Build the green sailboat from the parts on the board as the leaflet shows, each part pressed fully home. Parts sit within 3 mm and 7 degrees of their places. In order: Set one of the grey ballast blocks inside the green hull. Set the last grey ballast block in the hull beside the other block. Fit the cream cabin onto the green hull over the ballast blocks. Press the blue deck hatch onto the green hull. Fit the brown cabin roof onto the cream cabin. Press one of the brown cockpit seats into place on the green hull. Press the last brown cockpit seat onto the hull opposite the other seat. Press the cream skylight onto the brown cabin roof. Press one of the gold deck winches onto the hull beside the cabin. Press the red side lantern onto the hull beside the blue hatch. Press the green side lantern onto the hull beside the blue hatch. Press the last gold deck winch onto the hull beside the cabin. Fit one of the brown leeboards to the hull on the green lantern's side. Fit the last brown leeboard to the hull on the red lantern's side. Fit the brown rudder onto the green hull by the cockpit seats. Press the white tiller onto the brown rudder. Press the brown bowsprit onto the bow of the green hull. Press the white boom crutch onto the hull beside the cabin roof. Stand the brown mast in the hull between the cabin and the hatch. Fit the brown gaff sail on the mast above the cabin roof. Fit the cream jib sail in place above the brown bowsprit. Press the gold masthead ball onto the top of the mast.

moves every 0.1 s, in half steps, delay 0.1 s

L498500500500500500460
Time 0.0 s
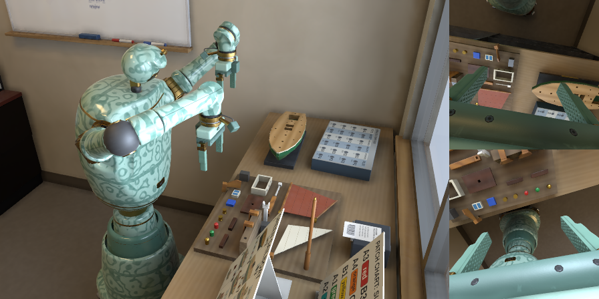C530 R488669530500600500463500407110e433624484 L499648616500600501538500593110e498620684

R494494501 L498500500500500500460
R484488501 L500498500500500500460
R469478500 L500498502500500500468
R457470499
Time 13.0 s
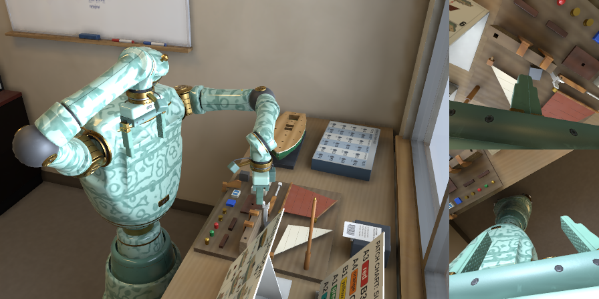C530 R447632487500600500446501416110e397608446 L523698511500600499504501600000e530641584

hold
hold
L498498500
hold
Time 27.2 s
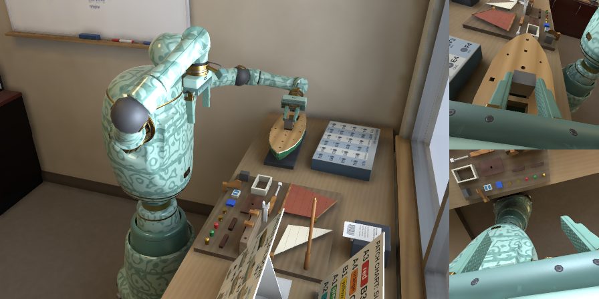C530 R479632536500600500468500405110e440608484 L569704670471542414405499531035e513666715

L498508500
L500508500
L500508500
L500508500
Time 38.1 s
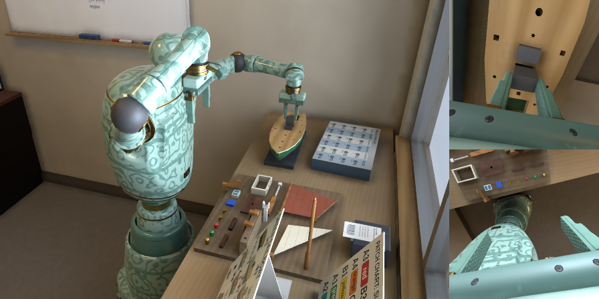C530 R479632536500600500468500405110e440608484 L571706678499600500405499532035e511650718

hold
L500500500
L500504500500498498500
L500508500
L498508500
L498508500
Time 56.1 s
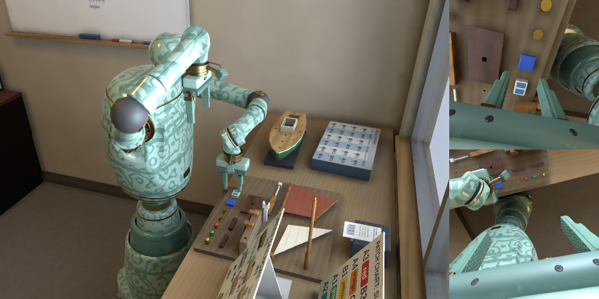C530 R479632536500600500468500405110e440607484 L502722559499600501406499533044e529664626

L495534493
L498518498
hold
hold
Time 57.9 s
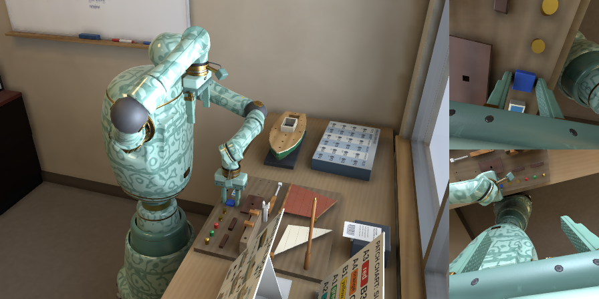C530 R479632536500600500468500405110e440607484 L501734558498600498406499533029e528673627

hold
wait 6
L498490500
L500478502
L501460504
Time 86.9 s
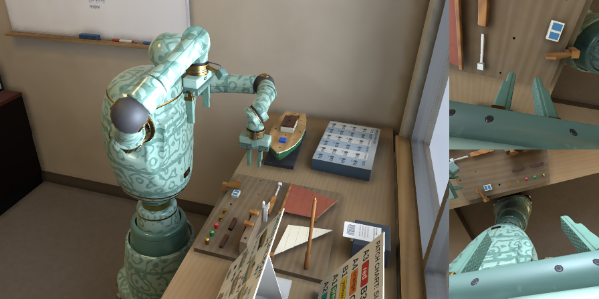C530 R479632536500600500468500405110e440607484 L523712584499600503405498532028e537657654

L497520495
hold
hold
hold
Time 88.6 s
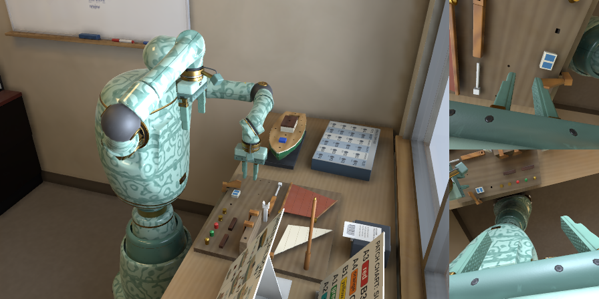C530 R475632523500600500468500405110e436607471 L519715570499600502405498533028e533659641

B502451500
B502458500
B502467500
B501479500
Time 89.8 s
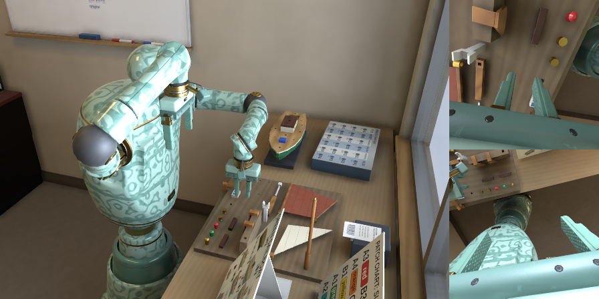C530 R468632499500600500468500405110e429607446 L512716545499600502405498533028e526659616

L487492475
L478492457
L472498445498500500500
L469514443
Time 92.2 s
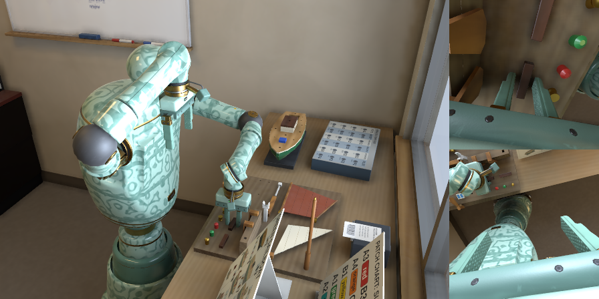C530 R468632499500600500468500405110e429607446 L503734528498600500405498533026e521671599

hold
L500498502
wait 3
L498490500e500502500
L498476500
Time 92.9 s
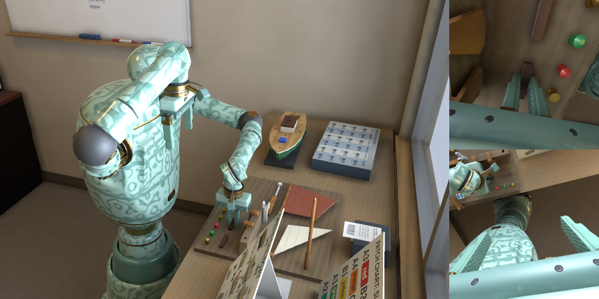C530 R468632499500600500468500405110e429608446 L503733528498600500406498533013e521671599

L500460502
L501446506
L505432515
L509422526
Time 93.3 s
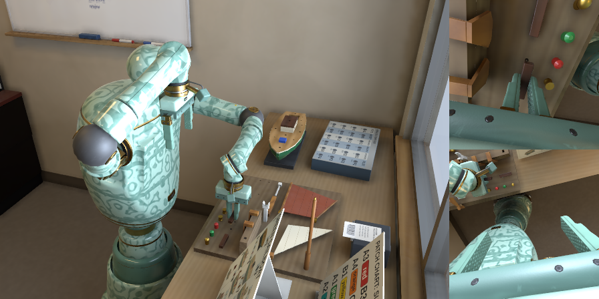C530 R468632499500600500468501405110e429608446 L503723529498600500406498533013e523665600

L515414546
L520414561
L526422575e513456574
L529430586
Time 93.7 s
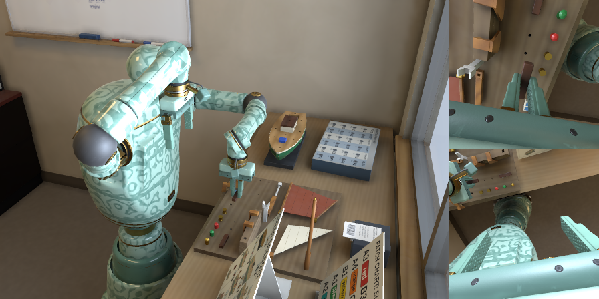C530 R468632499500600500468501405110e429608446 L508706541498600500406498533013e526654612

L532440592
L534446595502498500500
L535452599
L536458601
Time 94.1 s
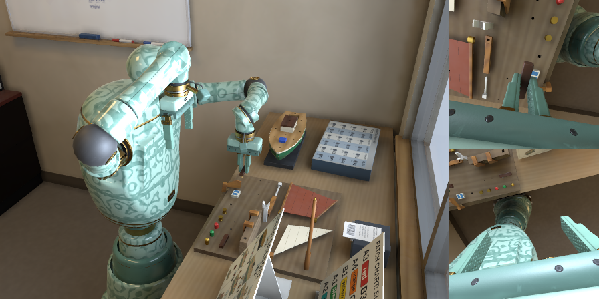C530 R468632499500600501468501405110e429608446 L515694560498600500406498533013e526646632

L536464603
L536468605
L538472606
L539474608
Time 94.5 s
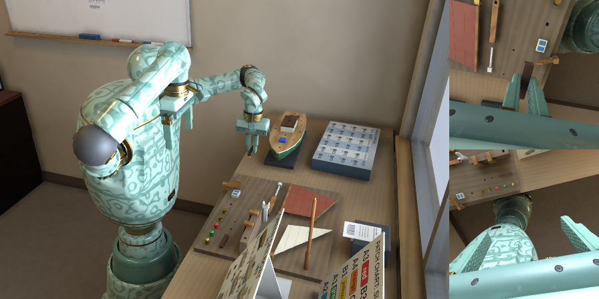C530 R468632499500600501468501405110e429608446 L522688579498600500406498533013e521643649

L538478606500500500500
L538482606
L539484608
L539486610
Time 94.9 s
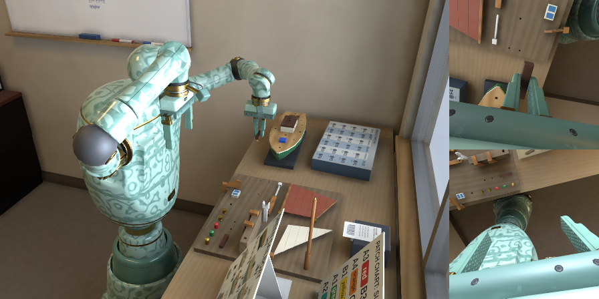C530 R468632499500600501468501405110e429608446 L531683603498600500406499533013e508641671

L539490610
L539494608
L539496608502498500500
L541498610
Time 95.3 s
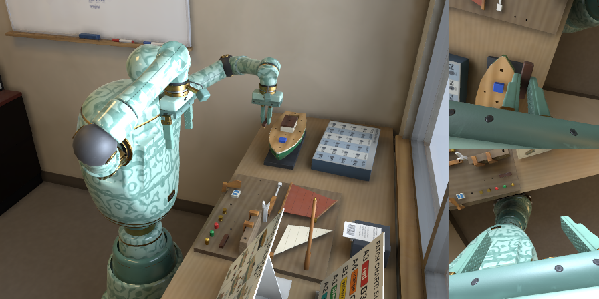C530 R468632499500600500468501405110e429608446 L539681623498600500405499533013e500642680

L539500610
L539504610
L539506608
L541510608
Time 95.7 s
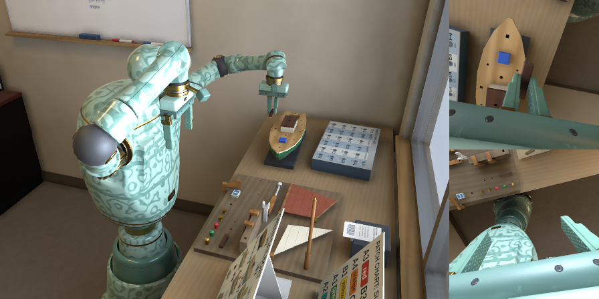C530 R468632499500600500468501405110e429608446 L548682647498600499405498532013e491645688

L541514610
L539518610
L539520610
L539526608
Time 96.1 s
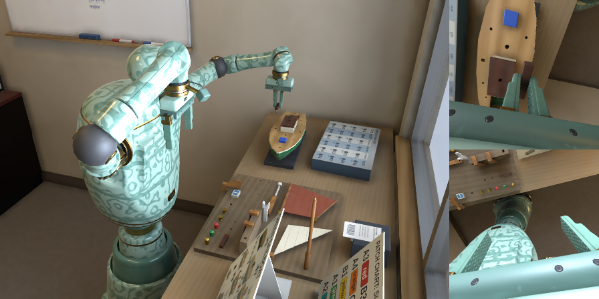C530 R468632499500600500468500405110e429608446 L556684667498600499405499532013e489646689

L538532606
L536538603502500498500
L533544597
L529550586
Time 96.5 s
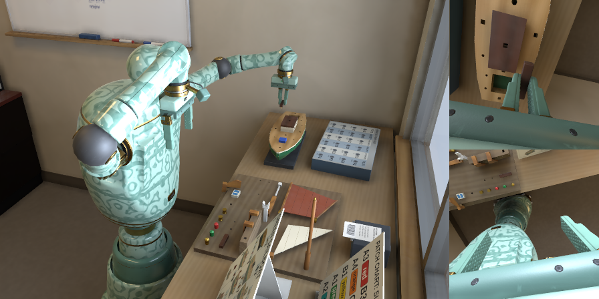C530 R468632499500600500468501405110e429608446 L564691688498600499405499532013e492647687

L524552570
L519552555
L513550537
L507546524
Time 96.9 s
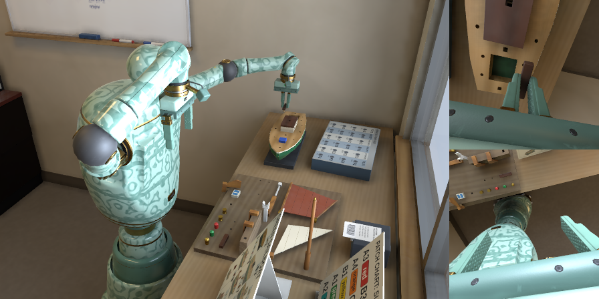C530 R468632499500600500468500405110e429608446 L569703701499600499405499532013e499649681

L503536513
L501524506
L500512502
hold
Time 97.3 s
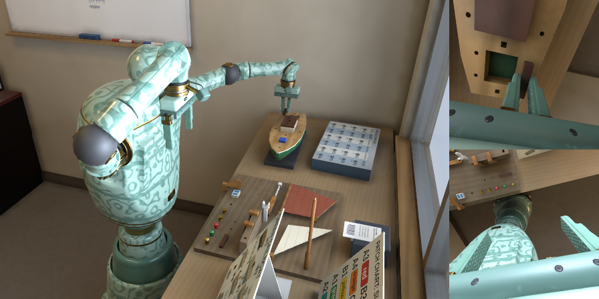C530 R468632499500600500468500405110e429607446 L569709703499600500405499532013e501651680

hold
L500500500
L502502500500500498500
L502506500
L500508502
L500508500
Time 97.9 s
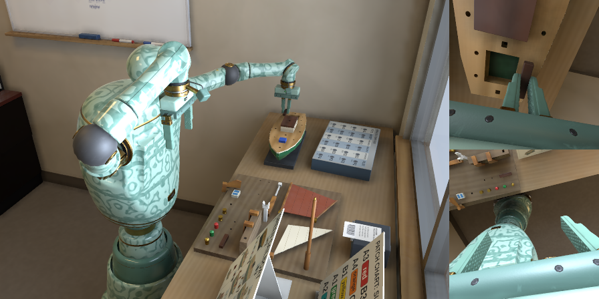C530 R468632499500600500468500405110e429607446 L570710703500600500405500532013e501652680

L500508500
L500510500
L500512500
L500510500
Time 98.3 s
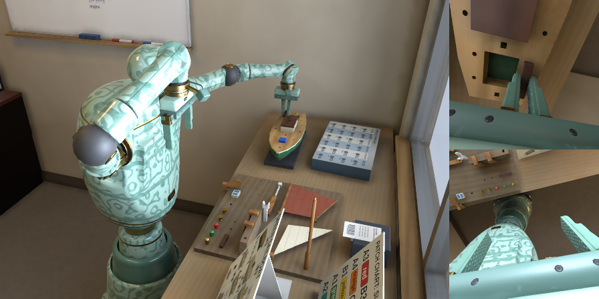C530 R468632499500600500468500405110e429607446 L570712703500600500405500532013e501652680

hold
hold
L500506500
L500512500
L500516500
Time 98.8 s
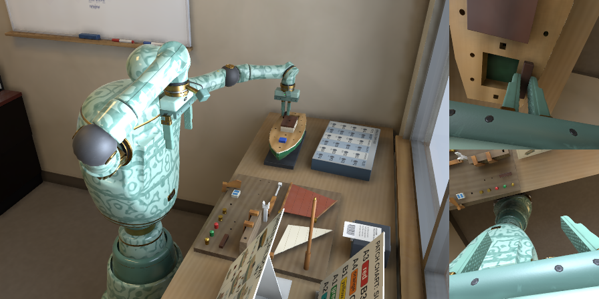C530 R468632499500600500468501405110e429607446 L570713703500600500405500532013e501653680

L500520500
hold
hold
L500508500
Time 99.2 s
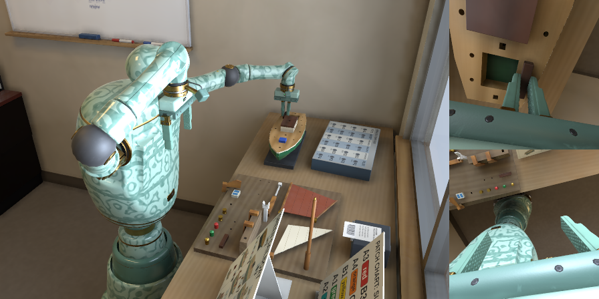C530 R468632498500600501468501405110e429608446 L570713703500600500405500532013e501653680

L500500500
L500498500
L500498500500500500500
hold
hold
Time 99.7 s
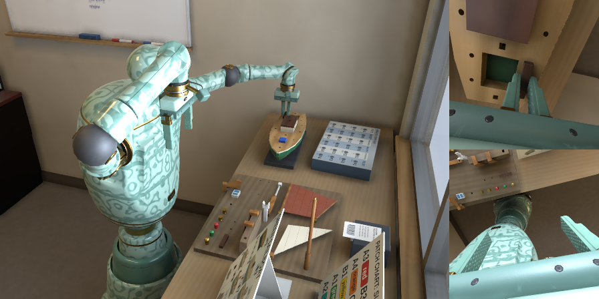C530 R468632499500600500468500405110e429608446 L570713703500600500405500532013e501653680

L500498500500500500510
L500498500500500500508
hold
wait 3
L498486498
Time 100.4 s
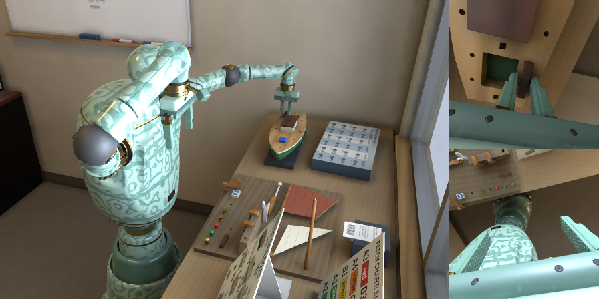C530 R468632499500600500468500405110e429607446 L570713703500600500405500532021e501653680

L497472495
L492460480
L485456462498500502500
L476458436496500501500
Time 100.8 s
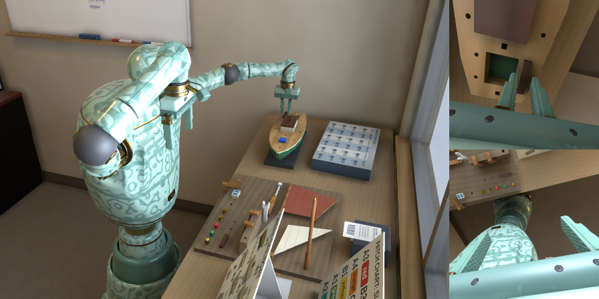C530 R468632499500600500468500405110e429607446 L569708701500600500405500532021e499651682

L469464414493500503500
L461470400493500503500
L460476396491500502500
L461480392491500502500
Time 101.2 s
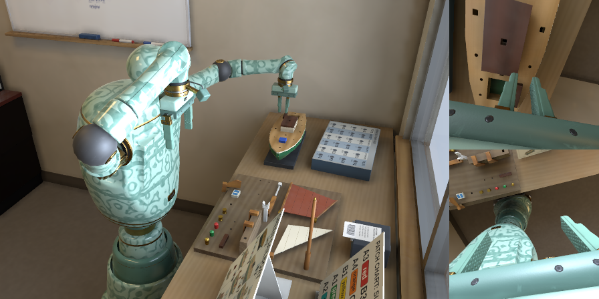C530 R468632499500600500468500405110e429607446 L563700685499600497405500532021e491650688

L459484390491500504500
L460486388491500504500
L459488390491500504500
L459490390491500504500
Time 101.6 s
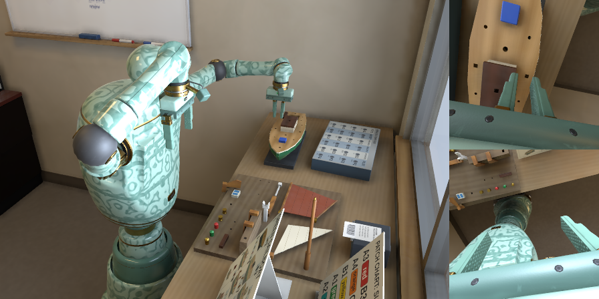C530 R468632499500600500468500405110e429607446 L554697660497600492405500532021e487650690

L459492390491500504500
L460494388491500504500e516492491
L460496388491500502500e523488488
L460496388491500502500
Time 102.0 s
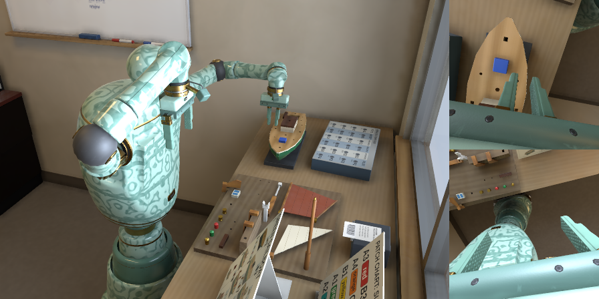C530 R468632499500600500468500405110e429607446 L545695638495599487405499532021e490649688

L460498388491500504500
L460500388491500504500
L461500390491500502500
L460502388491500502500
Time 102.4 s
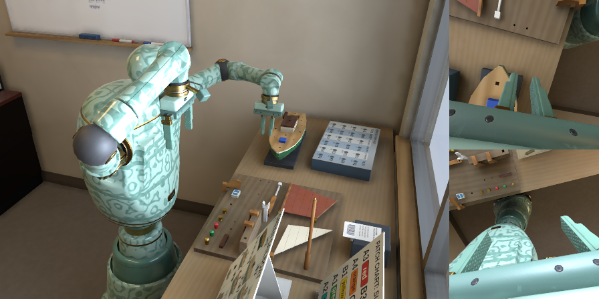C530 R468632499500600500468500405110e429607446 L537695615493598482405499532021e498648682

L460504388491500502500
L460506388491500502500e551496449
L460506388489500504500
L461508390489500504500
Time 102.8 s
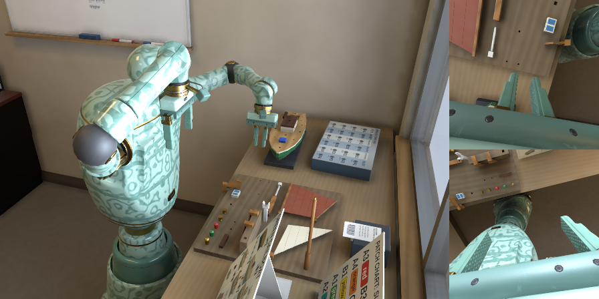C530 R468632499500600500468500405110e429607446 L529696595492597478405499532021e506648675

L460510388491500504500
L460512388491500502500
L460514388491500502500
L461516390491500502500
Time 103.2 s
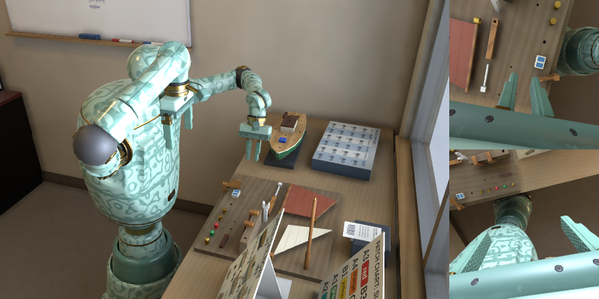C530 R468632499500600500468500405110e429607446 L519698570489595472405499532021e519650656

L462518388491500502500
L461522390491500502500
L459526390491500502500
L461530390491500502500
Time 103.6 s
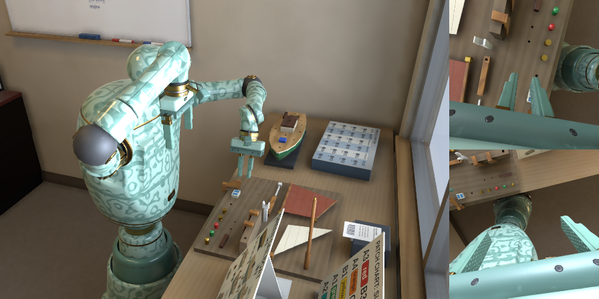C530 R468632499500600500468500405110e429607446 L511702548488594468405499532021e525654636

L461534392491500502500
L462538396491500502500
L463544401493500503500
L467552412493500503500
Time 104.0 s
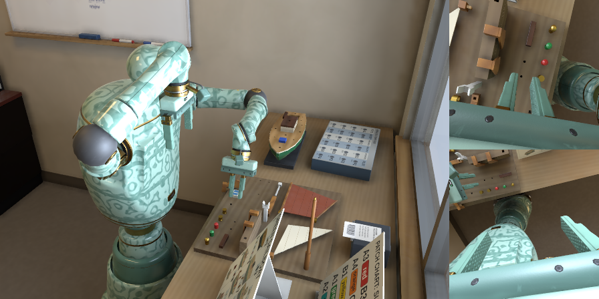C530 R468632499500600500468500405110e429607446 L504708529486592464405499533021e526659621

L472554425
L479550445
L484548460
L491540474
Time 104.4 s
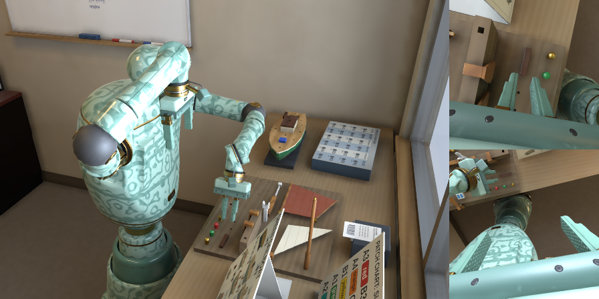C530 R468632499500600500468500405110e429607446 L498720513485591462406498533021e523668604

L495530485496500499500
L497518493
hold
hold
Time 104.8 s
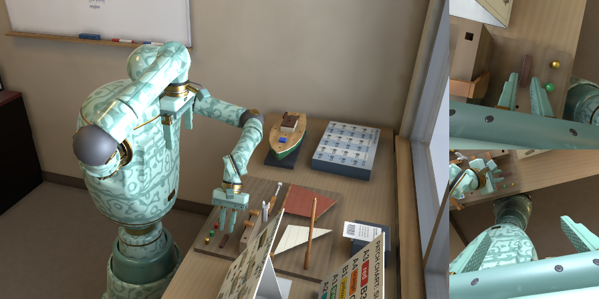C530 R468632499500600500468500405110e429607446 L497725510485591460406499533021e522671603

hold
L496504497501500504500
L493512494503498507500
L494520491
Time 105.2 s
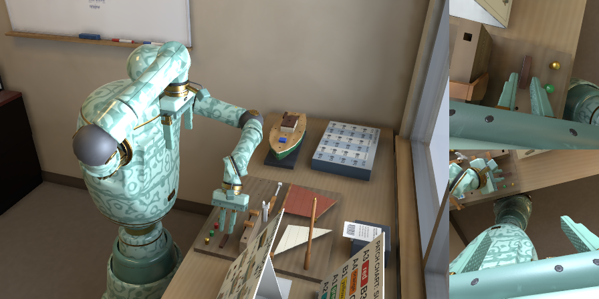C530 R468632499500600500468500405110e429607446 L497726509484591461406497533021e522671603

L494526489
L496524489
L496520491
L497514495
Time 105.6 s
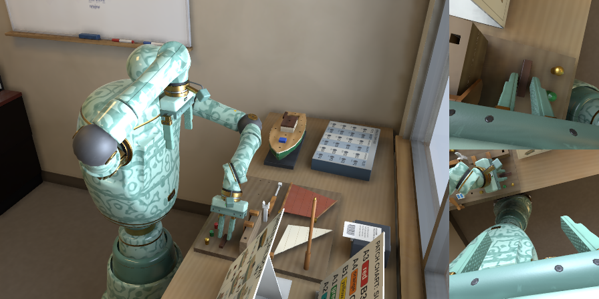C530 R468632499500600500468500405110e429607446 L495732507483591461405496532021e520675600

L496508497
hold
L500500500
L500500500500500500479
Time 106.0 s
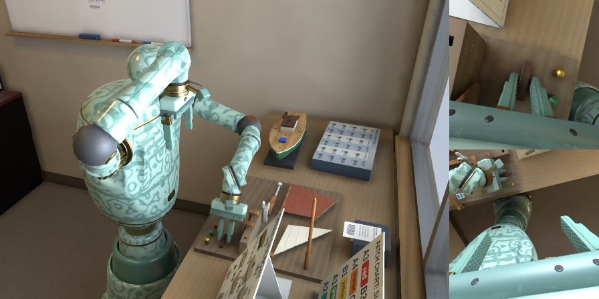C530 R468632499500600500468500405110e429607446 L495733506483591461405496532021e520675599

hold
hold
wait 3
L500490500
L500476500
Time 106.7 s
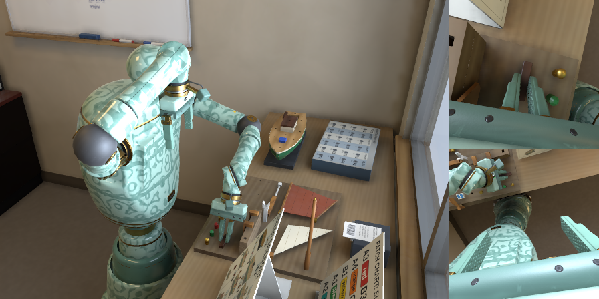C530 R468632499500600500468500405110e429608446 L495733506483591461405496532013e520675599

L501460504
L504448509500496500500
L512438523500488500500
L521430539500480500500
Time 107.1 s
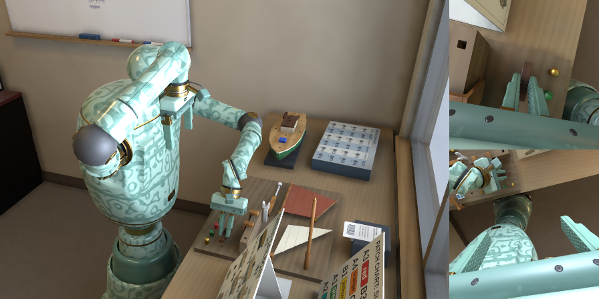C530 R468632499500600500468500405110e429607446 L496724508484591461405496530014e522669602

L529432557500472500500
L537438571500466500500
L539448577500462500500
L543454580502462500500
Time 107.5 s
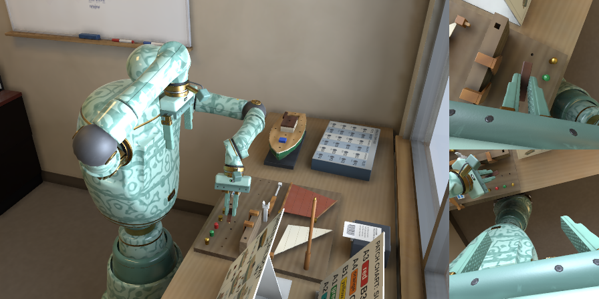C530 R468632499500600501468501405110e429608446 L503711520493590458400496509013e526662616

L543462580502462500500
L541468580502462500500
L541470580500460498500
L541472580502460498500
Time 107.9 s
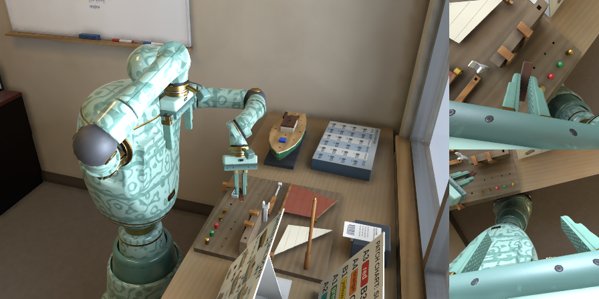C530 R468632499500600501468501405110e429608446 L512703536504591458402496482013e526657632

L542476582502460500500
L540480582502462500500
L540480582500462500500
L540482582500460498500
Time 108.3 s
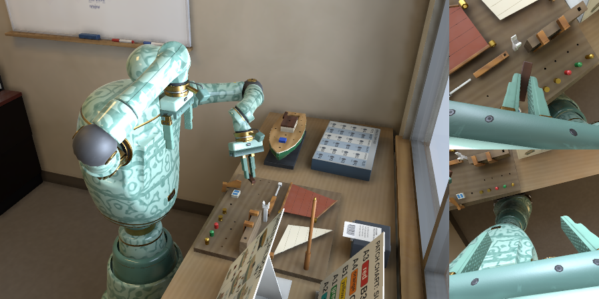C530 R468632499500600501468501405110e429608446 L520699551514591461409497458013e523655644

L540484582502460498500
L540484582502462500500
L540484582502462500500
L540486584502460500500
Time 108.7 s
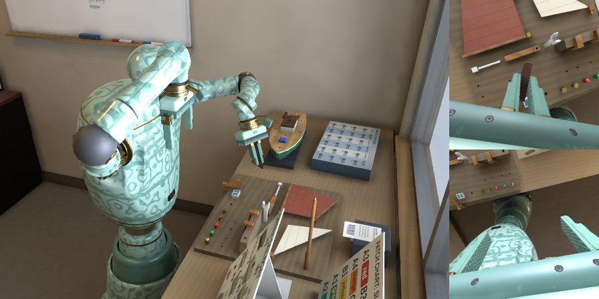C530 R468632499500600501468501405110e429608446 L528695568525591467424497435013e518653658

L540488584502462498500
L540490584502462498500
L538490581500462498500
L538490581500462500500
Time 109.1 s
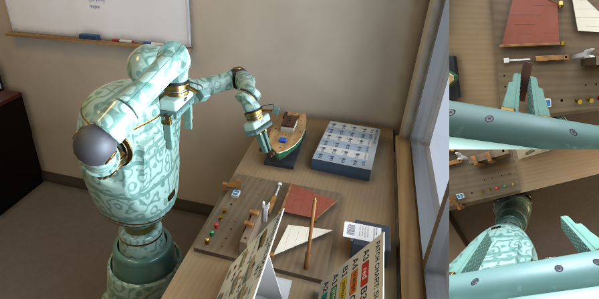C530 R468632499500600500468501405110e429608446 L538693587534591477448498415013e508651673

L538490583502460500500
L538492583502460500500
L538494583502462498500
L538494583502462498500
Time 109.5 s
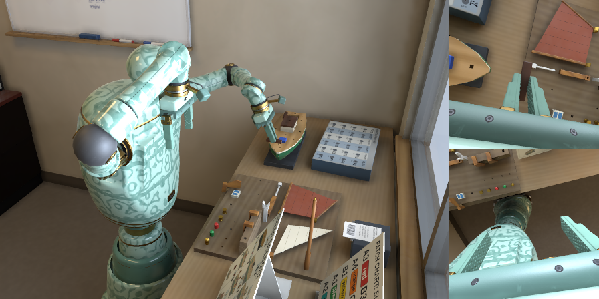C530 R468632499500600500468501405110e429608446 L547691604539591488474498403013e501651680

L536494583502462498500
L536496583500462500500
L536496583500460500500
L536498583502460500500
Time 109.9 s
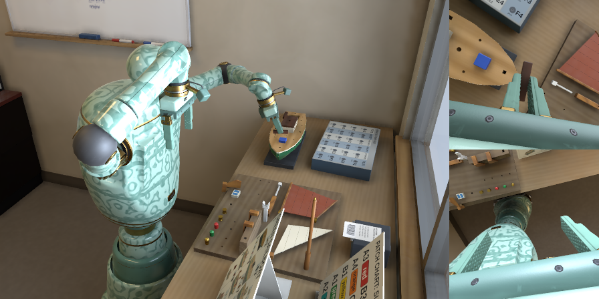C530 R468632499500600500468501405110e429608446 L555690621541591499501499400013e495651685

L536498583502462498500
L536500583502462498500
L534500583502462498500
L534502583502462500500e495492505
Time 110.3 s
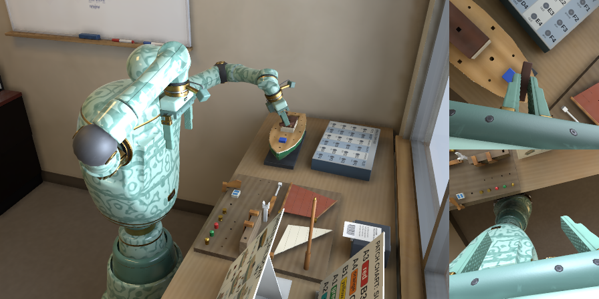C530 R468632499500600500468500405110e429608446 L562690636540591510526499403013e493651686

L534504583502460500500
L534504583500460498500
L535506581502462498500
L534506583502462498500
